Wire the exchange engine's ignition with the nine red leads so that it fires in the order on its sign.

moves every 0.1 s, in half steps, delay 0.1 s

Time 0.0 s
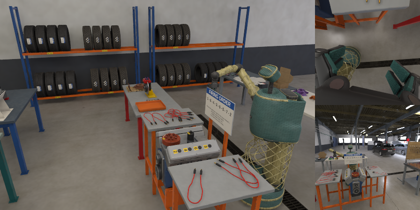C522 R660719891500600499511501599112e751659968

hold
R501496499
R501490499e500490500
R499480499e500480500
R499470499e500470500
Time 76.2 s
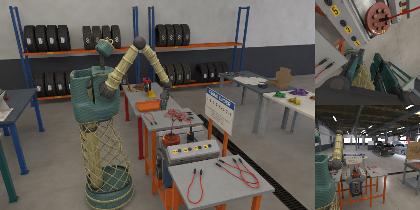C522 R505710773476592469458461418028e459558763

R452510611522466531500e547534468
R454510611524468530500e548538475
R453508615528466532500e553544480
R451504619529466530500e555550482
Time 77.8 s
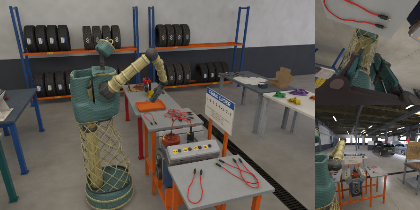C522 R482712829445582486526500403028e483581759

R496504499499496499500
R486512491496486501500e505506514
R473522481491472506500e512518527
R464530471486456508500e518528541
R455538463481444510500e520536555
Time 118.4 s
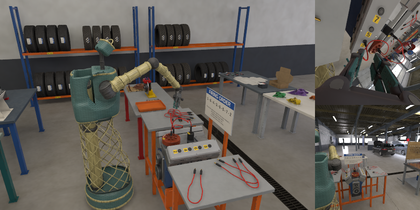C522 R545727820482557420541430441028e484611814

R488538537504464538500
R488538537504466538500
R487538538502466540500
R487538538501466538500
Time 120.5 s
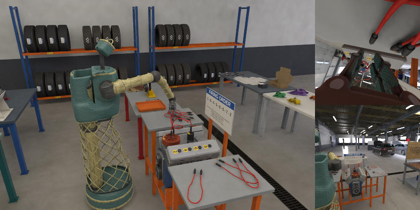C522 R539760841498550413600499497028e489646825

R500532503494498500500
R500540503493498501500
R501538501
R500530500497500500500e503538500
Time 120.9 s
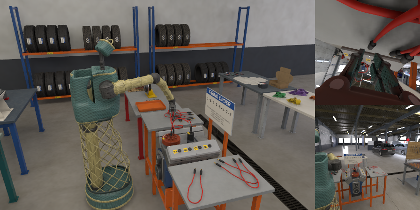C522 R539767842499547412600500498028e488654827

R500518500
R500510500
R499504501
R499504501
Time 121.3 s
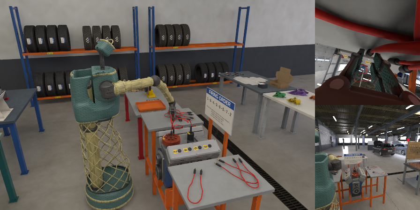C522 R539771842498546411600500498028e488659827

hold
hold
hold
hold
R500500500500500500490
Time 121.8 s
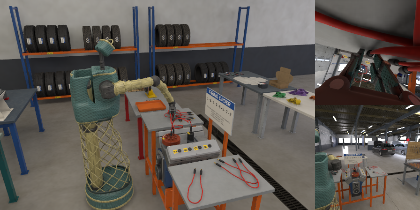C522 R539772842498546411600500498028e488660827

R500500500500500500490
R500500500500500500475
hold
hold
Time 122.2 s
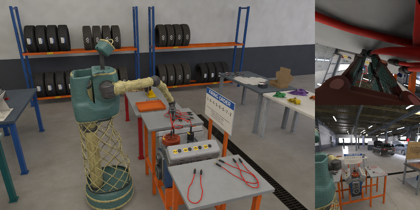C522 R539772842498545411600500498015e488660827

hold
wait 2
R500492500
R500480500
R506458500
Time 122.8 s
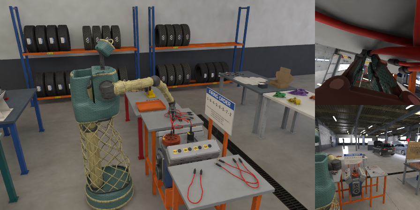C522 R539771842499545411600500498015e488659827

R516440499503500500500
R530422499506500500500
R541412499507500502500e507436476
R555406497507498502500e509440472
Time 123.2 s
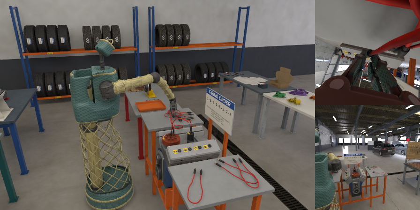C522 R543757842499548412600500499015e489645825

R567402497507498502500e508446470
R572398500508498503500
R571398498508500503500
R571398498510498502500
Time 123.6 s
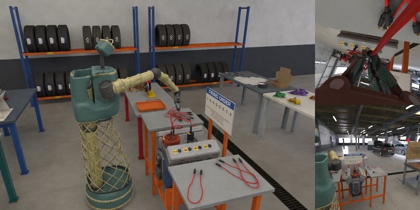C522 R556738842499553415600502500015e490637820

R574398498510498502500
R571398498508498500500e506480480
R565400498508498500500e506484483
R548404501510498502500e500474486
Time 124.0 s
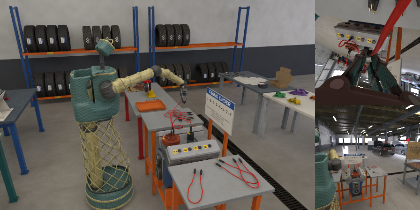C522 R571716841499559419600503501015e491631816

R525404503508498500500e495458486
R491406508508498500500
R462406509510498502500
R439404512510498502500
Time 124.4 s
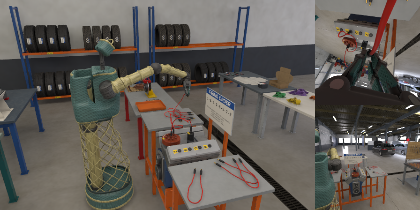C522 R576693842500565424600504503015e488615811

R423404513510500502500e462390467
R416406514508500503500e458396463
R418406513510500504500
R419410514510500504500
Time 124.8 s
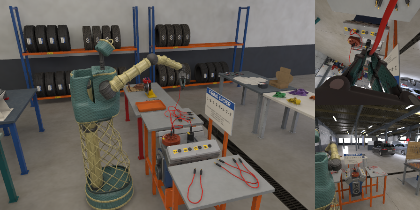C522 R562675845501570428600504505015e481597806

R419410514511500503500
R418408516510500502500e451422464
R416406514510500502500
R416406514510500504500
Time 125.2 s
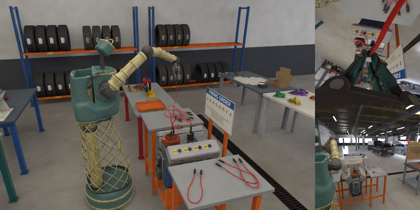C522 R542653848501575434600504507015e467574797

R418408516510500504500
R418408516508500503500
R418406516510500502500e448446467
R418406516511498503500
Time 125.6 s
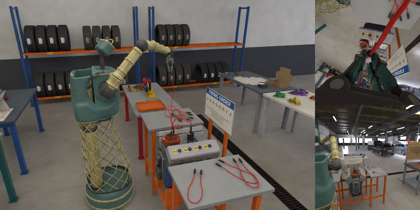C522 R527636851501579439599505509015e458564792

R419406514511498503500
R419410514508500503500
R421412516508500503500
R429422516508500503500e461470477
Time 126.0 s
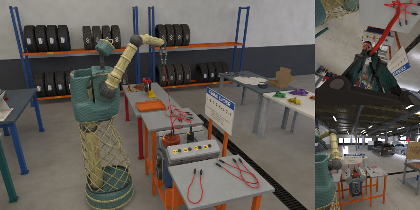C522 R508614854501584445599506511015e443551785

R442432512508500503500
R463456505
R479474504504500501500
R490488504
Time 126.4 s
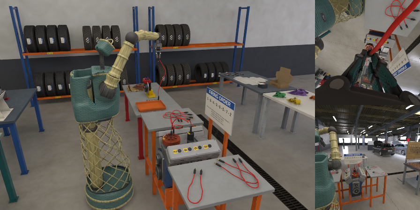C522 R497602856501586449599506512015e438548782

hold
R499500501
hold
hold
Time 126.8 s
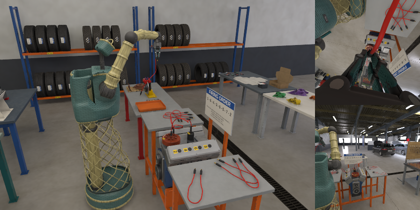C522 R496600857500587450599506512015e437547782

hold
hold
hold
hold
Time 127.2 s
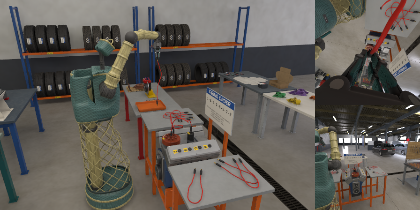C522 R496600857500587450599506512015e437547782

hold
hold
hold
hold
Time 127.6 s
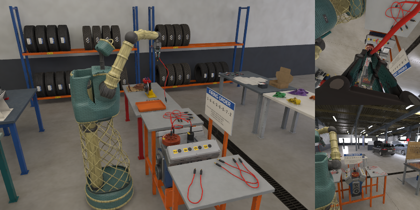C522 R496600857500587450599506512015e437547782

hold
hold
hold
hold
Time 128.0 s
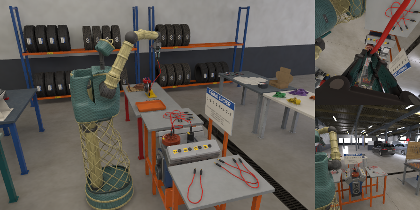C522 R496600857500587450599506512015e437547782

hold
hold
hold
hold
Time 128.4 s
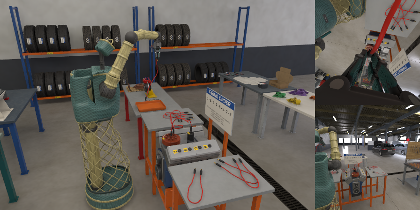C522 R496600857500587450599506512015e437547782

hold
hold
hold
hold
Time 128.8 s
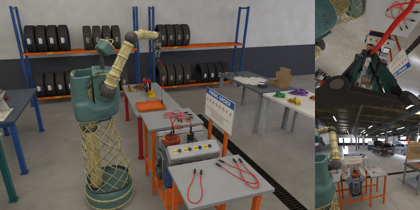C522 R496600857500587450599506512015e437547782

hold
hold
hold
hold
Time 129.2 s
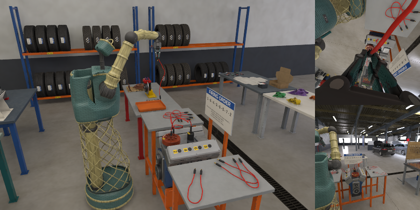C522 R496600857500587450599506512015e437547782

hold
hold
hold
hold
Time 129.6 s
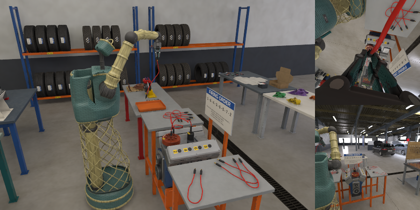C522 R496600857500587450599506512015e437547782

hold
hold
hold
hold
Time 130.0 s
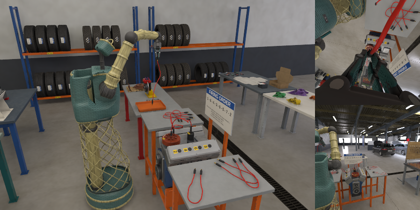C522 R496600857500587450599506512015e437547782

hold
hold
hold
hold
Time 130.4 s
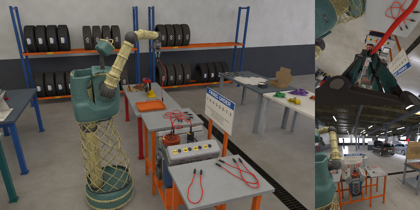C522 R496600857500587450599506512015e437547782

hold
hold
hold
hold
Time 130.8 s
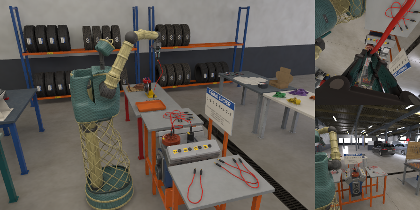C522 R496600857500587450599506512015e437547782

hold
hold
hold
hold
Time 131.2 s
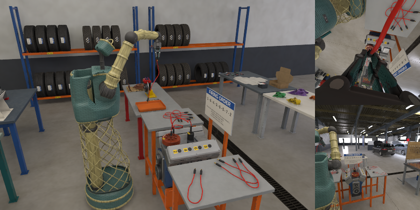C522 R496600857500587450599506512015e437547782

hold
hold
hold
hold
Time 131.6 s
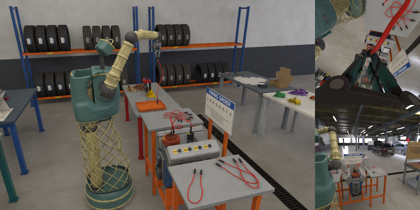C522 R496600857500587450599506512015e437547782

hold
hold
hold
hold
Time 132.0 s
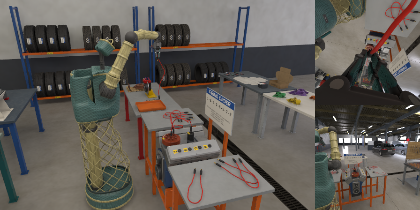C522 R496600857500587450599506512015e437547782

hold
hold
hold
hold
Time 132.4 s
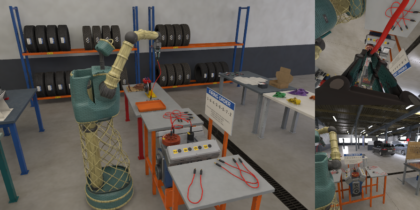C522 R496600857500587450599506512015e437547782

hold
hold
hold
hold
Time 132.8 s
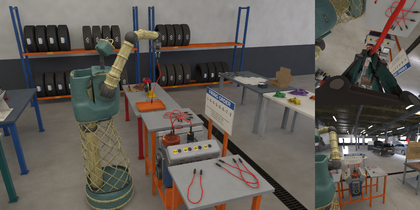C522 R496600857500587450599506512015e437547782

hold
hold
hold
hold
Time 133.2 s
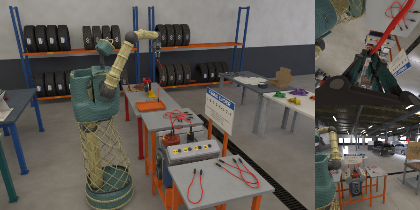C522 R496600857500587450599506512015e437547782

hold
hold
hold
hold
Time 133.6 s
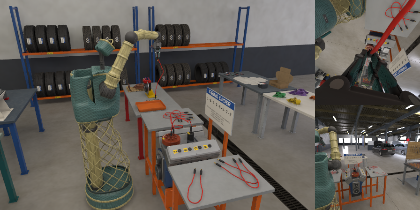C522 R496600857500587450599506512015e437547782

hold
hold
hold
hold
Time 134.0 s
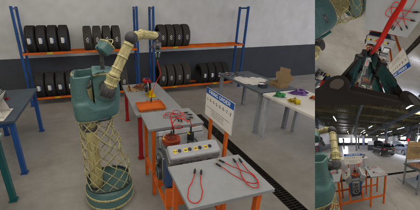C522 R496600857500587450599506512015e437547782

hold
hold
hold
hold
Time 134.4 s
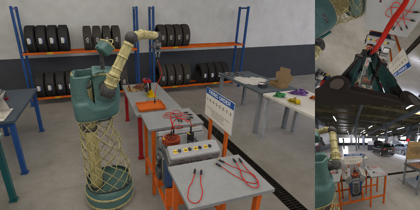C522 R496600857500587450599506512015e437547782

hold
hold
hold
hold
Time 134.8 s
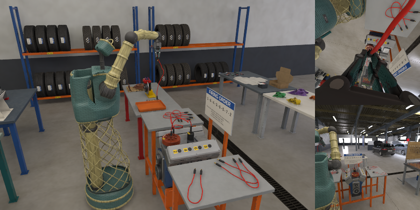C522 R496600857500587450599506512015e437547782

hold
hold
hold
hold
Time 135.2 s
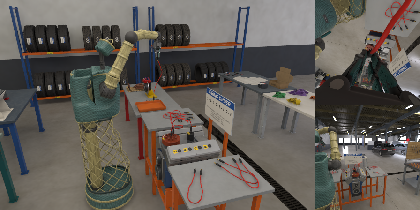C522 R496600857500587450599506512015e437547782

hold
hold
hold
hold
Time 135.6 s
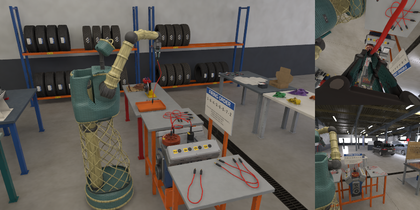C522 R496600857500587450599506512015e437547782

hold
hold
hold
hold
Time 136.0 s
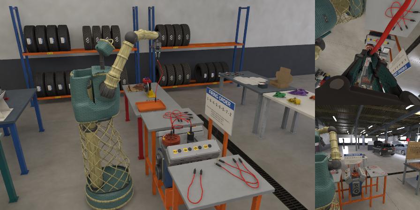C522 R496600857500587450599506512015e437547782

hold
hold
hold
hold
